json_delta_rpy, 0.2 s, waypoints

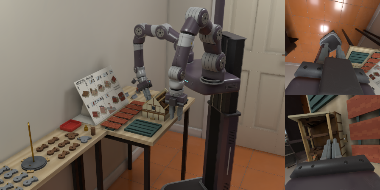R 252 -301 89, -12 61 -78, 60 -59 -55, 7. L 331 345 259, -3 -2 -100, 68 -73 -1, 28. Base. Camera 916 1660 948, -28 -88 -37, -95 30 0

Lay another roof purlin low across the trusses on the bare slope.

{"right": {"position": {"x": 1.2, "y": 2.8, "z": -1.6}, "rotation": {"roll": 0.5, "pitch": -0.4, "yaw": -0.5}, "grip": 0.00}, "left": {"position": {"x": -0.1, "y": -0.4, "z": 0.2}, "rotation": {"roll": 0.1, "pitch": -0.1, "yaw": -0.3}}}
